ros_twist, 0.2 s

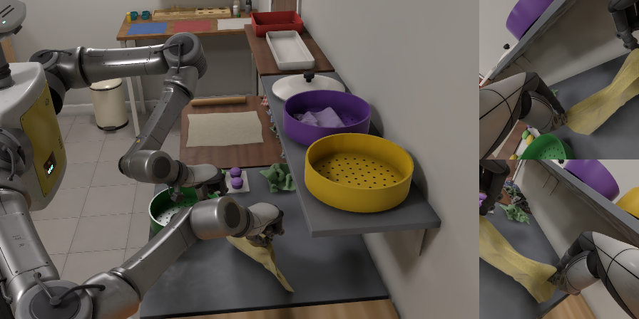R 640 -218 178, 22 15 -96, 73 63 26, 0, tips 17 43 132, 18 59 134, 7 48 67, -11 46 60. L 532 -59 175, 22 15 -96, -85 -46 -26, 0, tips 18 -44 133, 18 -59 134, 7 -48 67, -11 -47 60. Base. Camera 524 -1027 919, 6 84 -54, 100 -9 -3

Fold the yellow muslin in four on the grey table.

right_twist: {linear: {x: -0.016, y: -0.012, z: 0.122}, angular: {x: 0.09, y: -0.10, z: -0.03}}
right_gripper: {position: 0.000}
right_thumb: {thumb_x: 0.000, thumb_y: 0.007, thumb_z: 0.000}
right_index: {index_x: 0.000, index_y: 0.000, index_z: 0.000}
right_middle: {middle_x: 0.000, middle_y: 0.000, middle_z: 0.000}
right_ring: {ring_x: 0.000, ring_y: 0.000, ring_z: 0.000}
left_twist: {linear: {x: -0.014, y: -0.016, z: 0.125}, angular: {x: 0.08, y: -0.11, z: -0.02}}
left_gripper: {position: 0.000}
left_thumb: {thumb_x: 0.000, thumb_y: 0.000, thumb_z: 0.000}
left_index: {index_x: 0.000, index_y: 0.000, index_z: 0.000}
left_middle: {middle_x: 0.000, middle_y: 0.000, middle_z: 0.000}
left_ring: {ring_x: 0.000, ring_y: 0.000, ring_z: 0.000}
cmd_vel: {linear: {x: 0.000, y: 0.000}, angular: {z: 0.00}}
